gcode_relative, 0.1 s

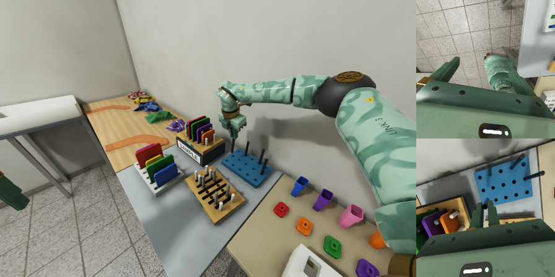R 619 -339 182, 10 -28 -95, -95 -32 -1, 11. L 449 301 283, -1 0 -100, 0 -100 0, 110. Base. Head -22 35. Camera 181 -33 532, 76 -31 -58, -38 -93 0

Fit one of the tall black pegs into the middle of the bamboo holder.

T1 G91 G1 X-16.2 Y17.6 Z0.4 A0.0 B0.1 C-0.5 S0.0
